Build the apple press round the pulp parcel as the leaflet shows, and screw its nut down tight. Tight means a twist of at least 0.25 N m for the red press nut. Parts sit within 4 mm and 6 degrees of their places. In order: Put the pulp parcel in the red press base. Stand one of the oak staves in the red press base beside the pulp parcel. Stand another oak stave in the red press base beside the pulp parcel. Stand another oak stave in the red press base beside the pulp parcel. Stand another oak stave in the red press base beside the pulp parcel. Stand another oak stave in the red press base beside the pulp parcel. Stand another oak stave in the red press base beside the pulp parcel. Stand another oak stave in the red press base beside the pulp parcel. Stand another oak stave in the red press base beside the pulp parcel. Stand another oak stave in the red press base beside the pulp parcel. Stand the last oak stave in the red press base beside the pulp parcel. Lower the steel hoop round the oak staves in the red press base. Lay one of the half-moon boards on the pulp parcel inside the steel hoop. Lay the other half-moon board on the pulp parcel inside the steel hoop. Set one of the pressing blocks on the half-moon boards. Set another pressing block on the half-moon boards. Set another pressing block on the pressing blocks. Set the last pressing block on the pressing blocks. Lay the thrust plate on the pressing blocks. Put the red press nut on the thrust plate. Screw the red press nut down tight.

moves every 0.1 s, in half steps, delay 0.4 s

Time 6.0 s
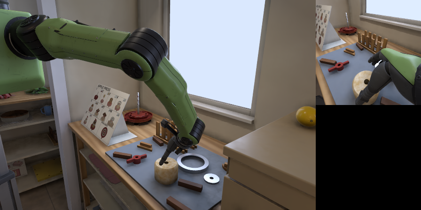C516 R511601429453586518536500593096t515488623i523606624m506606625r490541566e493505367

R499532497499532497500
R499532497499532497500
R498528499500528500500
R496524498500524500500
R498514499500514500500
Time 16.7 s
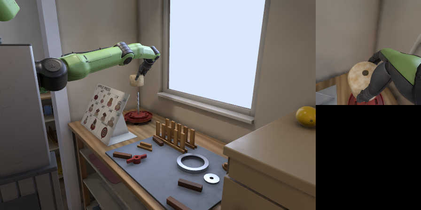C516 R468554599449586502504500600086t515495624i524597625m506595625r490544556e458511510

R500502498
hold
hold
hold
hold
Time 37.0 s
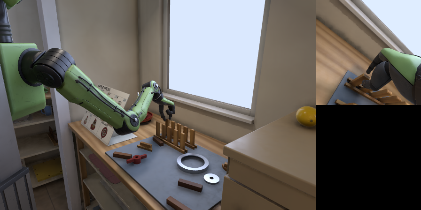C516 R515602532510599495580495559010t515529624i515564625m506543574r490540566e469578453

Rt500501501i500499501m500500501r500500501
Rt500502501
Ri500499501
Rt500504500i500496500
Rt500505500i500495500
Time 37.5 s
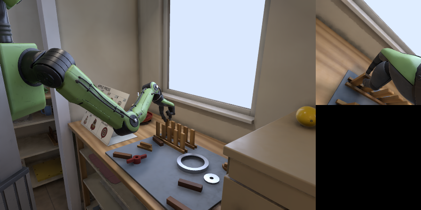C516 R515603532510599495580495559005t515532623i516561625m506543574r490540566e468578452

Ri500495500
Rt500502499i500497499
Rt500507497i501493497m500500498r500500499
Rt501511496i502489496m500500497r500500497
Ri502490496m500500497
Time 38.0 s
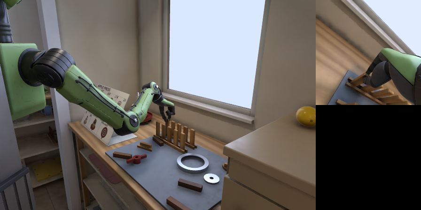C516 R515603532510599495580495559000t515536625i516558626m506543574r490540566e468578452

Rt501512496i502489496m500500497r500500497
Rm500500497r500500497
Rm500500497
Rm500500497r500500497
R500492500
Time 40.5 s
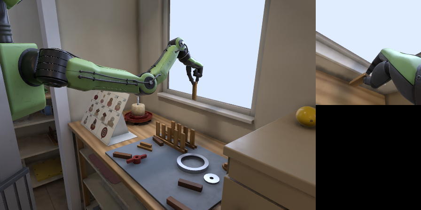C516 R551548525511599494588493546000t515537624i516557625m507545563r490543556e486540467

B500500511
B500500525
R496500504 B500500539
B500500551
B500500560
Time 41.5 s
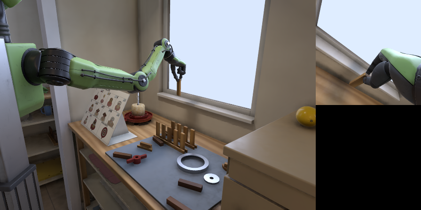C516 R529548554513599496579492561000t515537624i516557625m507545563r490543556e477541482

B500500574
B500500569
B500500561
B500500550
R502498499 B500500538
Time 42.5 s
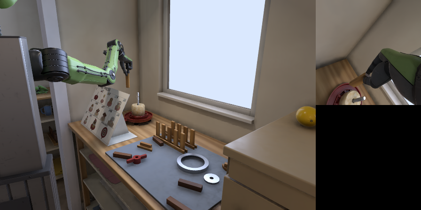C516 R447548609514599503543492590000t515537624i516556625m507545563r490543556e432541522

hold
hold
R500498500
R500490500e500490500
R500484500e500484500
R500484498e500484498
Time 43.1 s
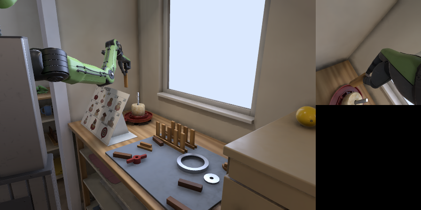C516 R446548610514599503542492590000t515537624i516556625m507545563r490543556e430541524

R500494498
hold
hold
hold
hold
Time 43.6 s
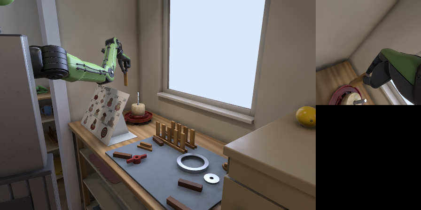C516 R446545610513599503542492590000t515537624i516556625m507545563r490543556e430538524

R531526502500508500500
R562556504498514498500
R583572505498518498500
R583570505498516500500
R581566506500516502500
R577566505502514502500
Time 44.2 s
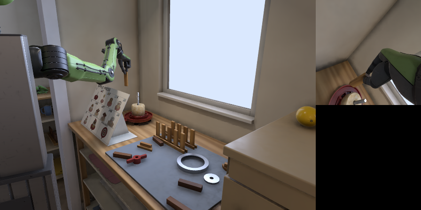C516 R448547610514599503544492589000t515537624i516557625m507545563r490543556e431538523

R566574501502512502500
R551584498500508500500
R528590496500506500500
R509588494
R497576495
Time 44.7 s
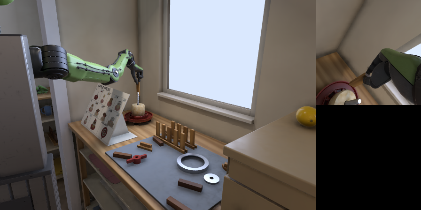C516 R469565611513599499556493582000t515537624i516557625m507545563r490543556e437538521

R495556495
R495530497
hold
hold
hold
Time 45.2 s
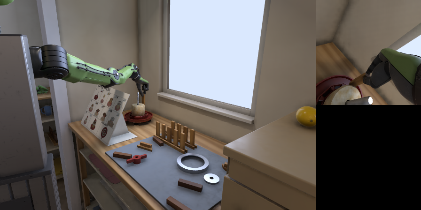C516 R476587610512599498560494580000t515537624i516557625m507545563r490543556e438542519

hold
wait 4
R498508498500498498500
R498516498
R498520498
R500520500502500500500
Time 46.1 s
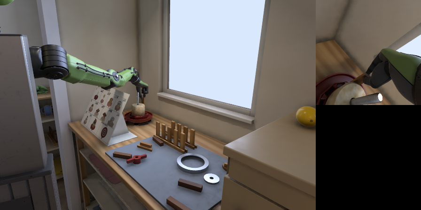C516 R475591610513599498560494580000t515537624i516557625m507545563r490543556e438544519

R500520500
R500518500
R500510500
R500504500500500500500
R500500500
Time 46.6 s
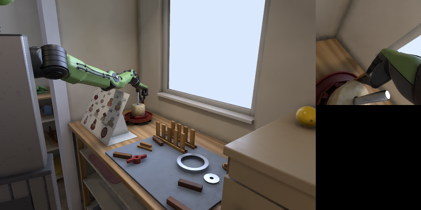C516 R475596610513599499559493580000t515537624i516557625m507545563r490543556e437545518

hold
Rt502508498i501492498
Rt500503499i500497499
Rt500499500i500501500
Rt500498500i500502500
Rt500497500i500503500
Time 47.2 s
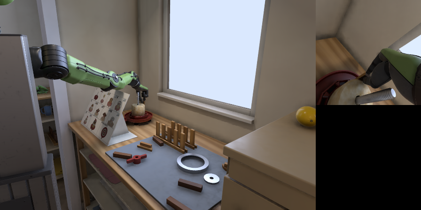C516 R475598610513599499559493580000t515537624i516557625m507545563r490543556e437546518

Rt500496500i500504500
Rt500496500
Rt500495500
hold
Rt500495501
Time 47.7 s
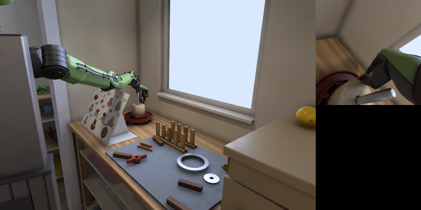C516 R475598610513599499559492580002t516535624i516559626m507545563r490543556e437546518

R498496500
R498470502t500495501
R497440505500500498500
R490410512502496498500t499500500m500499505r500499504
R485398517502492498500t499499500i499504500m500499504r500498506
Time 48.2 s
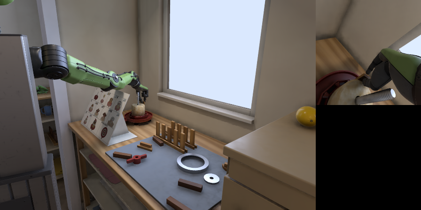C516 R475597610513599500559492580006t516532623i516562626m507545563r490543556e437546518

R488396509499490494500m500498505r500498508
R498410488495490487500m500500506
R515460452488496480500t500499500r500500504
R529512423481506477500m500501504
R530548410479510476500
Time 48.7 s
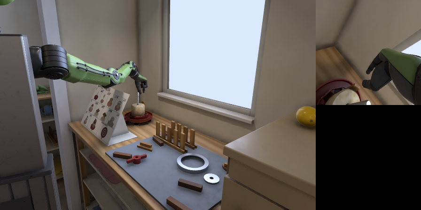C516 R473578613515599501556491582011t515528624i516564626m507544567r490541560e438542520

R527556415481510477500m500500502
R515540444489506486500
R505516476
hold
hold
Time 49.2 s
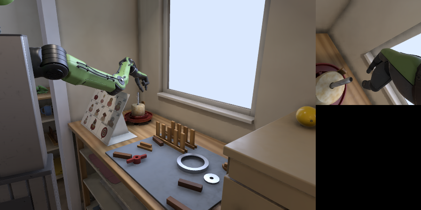C516 R479576597533594488555491583013t515527624i515567626m507544573r490540566e446549512

hold
hold
R500498498500500500500 B500500497
B500500485
B500500469
R504500499 B500500452
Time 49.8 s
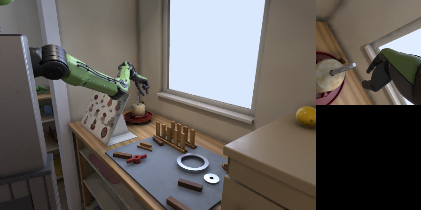C516 R480579592537592485557491582013t515527624i515567626m507543574r490540566e450553507

R506500499 B500500440
R504500499500502500500 B500500431
R501500497 B500500428
B500500429
B500500434
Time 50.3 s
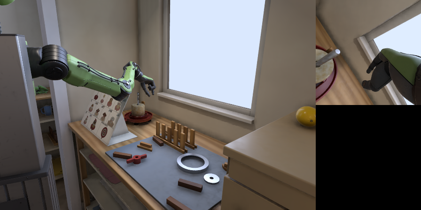C516 R494579583536592482563491577013t515527624i515567626m507543574r490540566e457553501

B500500442
B500500455
R497498502 B500500471
B500500488
R495498503500498500500
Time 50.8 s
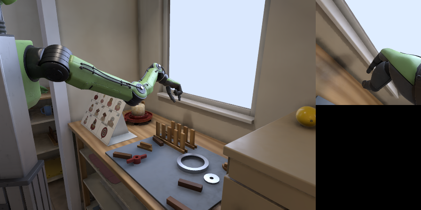C516 R533579547530592473580491559013t515527624i515567626m507543574r490540566e477553477

R495500504
R498500501
hold
hold
R482520478491498494500
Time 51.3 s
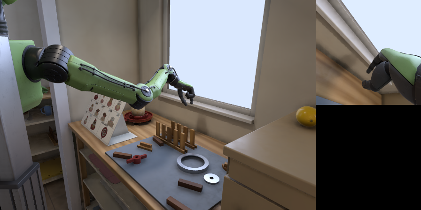C516 R545579532527592471585491551013t515527624i515567626m507543574r490540566e482553467

R464542454482494488500
R454552440479492488500
R453546438477492489500
R450546440479492491500
R452542443480492492500
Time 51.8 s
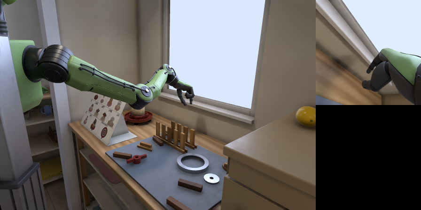C516 R543580531529591469585491552013t515527624i515567626m507543574r490540566e482555466

R469526463
hold
R498500501498500501500
hold
R500500500
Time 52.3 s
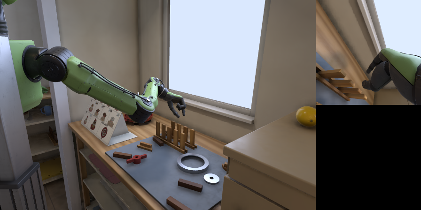C516 R532592515540580456579493560013t515527624i515567626m507543574r490540566e484562448

hold
hold
hold
R502502499
hold
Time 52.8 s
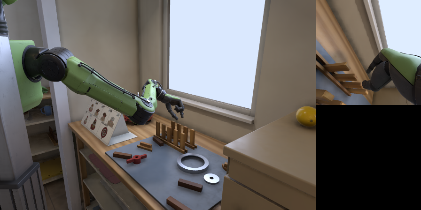C516 R530593514541579455579494561013t515527624i515567626m507543574r490540566e484563447

hold
hold
R497518500503500500500
R494538499504498502500
R496542498504498502500
R499532498504500502500t500502501i500497500
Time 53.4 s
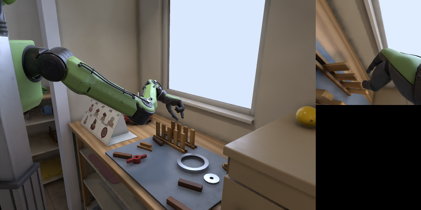C516 R531593513541579455579494561013t515527624i515567626m507543574r490540566e484563447

R500526500502500503500t500503500i500495499
R498522501t500502500i500498500
R498512501
hold
R500500500502500499500
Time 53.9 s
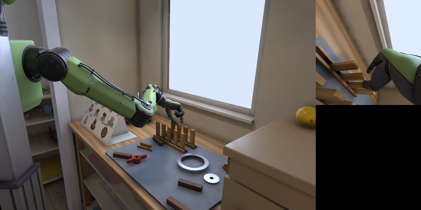C516 R530601513540581457579494562012t515527624i515566626m507543574r490540566e483565445

Rt500503500i500495500
Rt500504500i500494500
Rt500504500i501494500
Rt500504500i501494500
Rt500504500i501494500
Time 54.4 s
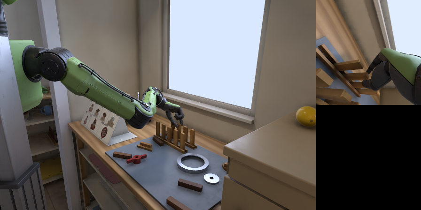C516 R530604513539582458578494562009t515530624i515564626m507543574r490540566e483566444

Rt500504500i501493499
Rt500503499i500495498
Rt501508497i501492496m500500498r500500498
Rt502513495i502489495m500500497r500500497
Rm500500497
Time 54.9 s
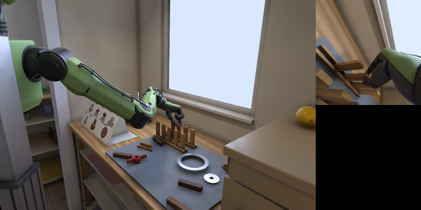C516 R530604513539582458578494562001t515534625i516557626m507543574r490540566e483566444

Rm500500497r500500497
Rt501511497m500500497r500500497
Rm500500497
Rm500500497r500500497
hold
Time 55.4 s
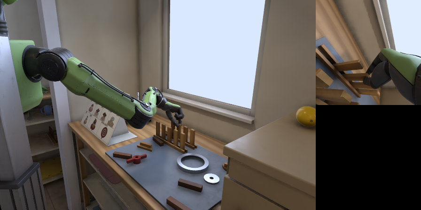C516 R530604513539582458578494562000t515535624i516555625m507544571r490541563e483566444

R498496501m500500497r500501497
R498484501499502498500
R498464501m500500497
R501436504498502494500m500501498r500501499
R507414507499502491500
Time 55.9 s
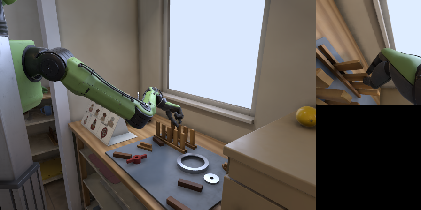C516 R530604513539582458578494562000t515535624i516555625m507544567r490541559e483566444

R524406510504496482500
R540416511510488476500
R543430516513480473500
R538442525514474475500
R526452533514470478500
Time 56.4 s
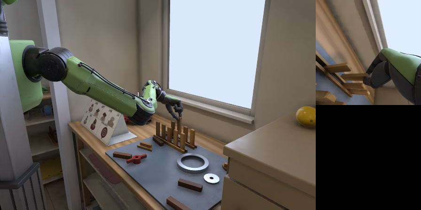C516 R531592514542580457579491561000t515535624i516555625m507545564r490542556e485562446

R515456538510468480500
R508460541510466483500
R502464543509464486500
R496470545508464487500
R491472546507462490500
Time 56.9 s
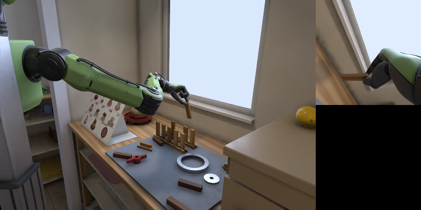C516 R541574520564573476563469571000t515535624i516555625m507545564r490542556e493550440

R488476545506462491500
R488480545503462493500
R490484544501462494500
R492486543501460494500
R495486538499460496500
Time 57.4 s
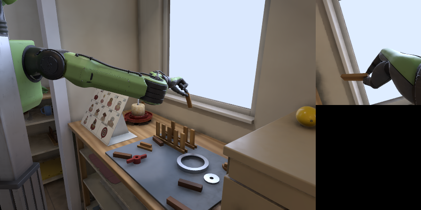C516 R541564533576564503533457584000t515535624i516555625m507545564r490542556e498538436

R496488532498462497500
R501486526498462497500
R508486521497460500500
R515482514493460500500
R518478504490462500500
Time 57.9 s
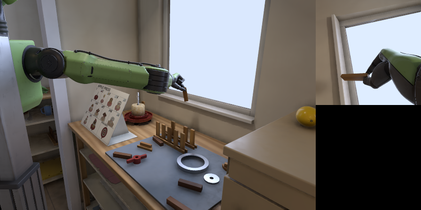C516 R539560545574560531500455589000t515535624i516555625m507545564r490542556e500529435

R519470496488462501500
R522464489487464502500
R518458484481466501500
R510456480478466501500
R500454483476468500500
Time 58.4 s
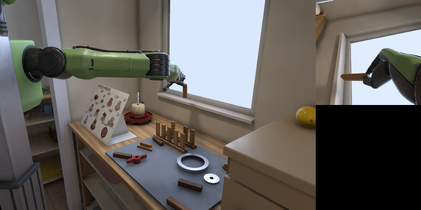C516 R541556550561561551468460586000t515535624i516555625m507545564r490542556e501517437

R487456485474472502500
R474462492470474502500
R462470495470474502500t502511496m500500499r500501499
R454478498470474502500
R452484498471478504500
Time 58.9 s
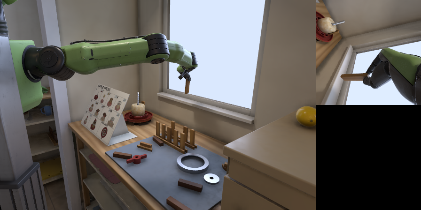C516 R544546546543570556443473578000t515535624i516555625m507545564r490542556e499501444

R467492499481486504500
hold
R499500498
hold
hold
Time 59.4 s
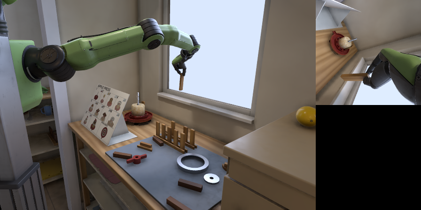C516 R534539544530584544427491567000t515535624i516555625m507545563r490543555e493490455

B500500507
B500500521
R497500502 B500500538
R496500505 B500500552
R494500506499500498500 B500500563
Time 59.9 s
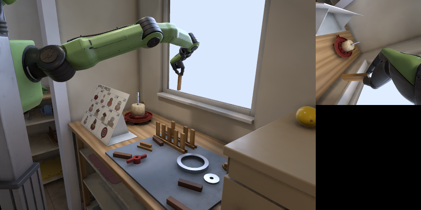C516 R533539544528586542425492566000t515535624i516555625m507545563r490543555e492489457

B500500571
B500500575
R498498501 B500500575
B500500572
B500500565
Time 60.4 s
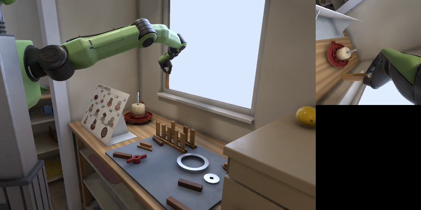C516 R512539565522586546417492555000t515535624i516555625m507545563r490543555e485489473

B500500555
R502498498 B500500542
R504498497 B500500527
R506500497 B500500512
R506500497
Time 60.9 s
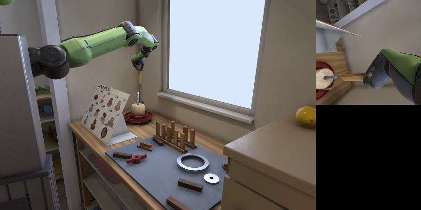C516 R467539596510586550405493531000t515535624i516555625m507545563r490543555e465489500

hold
hold
hold
hold
R500502500
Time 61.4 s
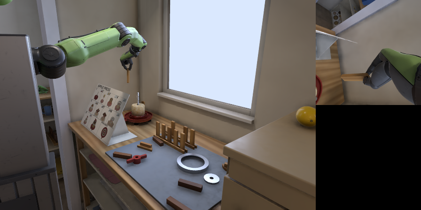C516 R451539604506586551403493523000t515535624i516555625m507545563r490543555e457489508

R500512500e500514500
R500528500e500528500
R500542500e500540500
R500552500e502544500
R500552500e502546500
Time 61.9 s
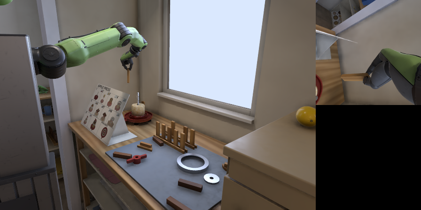C516 R452539604506586551403493523000t515535624i516555625m507545563r490543555e457489508

R500548500e500546500
R498544500e500546500
R498544500e500546500
R500544500e500546500
R500544500e500546500
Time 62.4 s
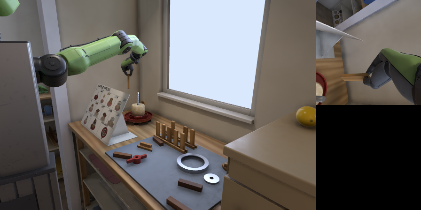C516 R452550604506586551403493523000t515535624i516555625m507545563r490543555e458499508

R500546500e500546500
R500546500e500546500
R500542500e500544500
R500532500e498540500
R498516500e498524500
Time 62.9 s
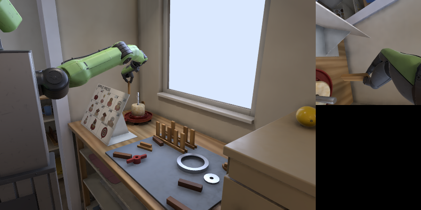C516 R452562604506586551403493523000t515535624i516555625m507545563r490543555e458511508

Rt503512497i502490497
hold
hold
hold
R502508500t501510496i501488495
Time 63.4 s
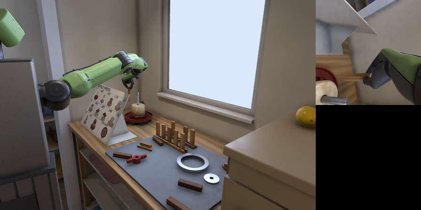C516 R452572604505586551403493523000t515535624i516555625m507545563r490543555e457522508

R504536497504500499500
R507568493508500499500
R509580491508500499500
R507574491508500499500
R503558492506502497500
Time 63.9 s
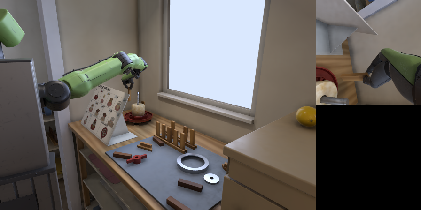C516 R452572604506586551403493523000t516536624i517556626m507545563r490543555e457521508

R501542494504502497500
R501524496
hold
hold
hold
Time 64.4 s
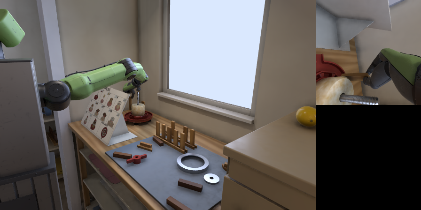C516 R454589602506583556403492523000t516535624i516555625m507545563r490543555e463529505

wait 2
R498500500
hold
R496498501
R498498500
hold
R500500500
R500504500500502500500
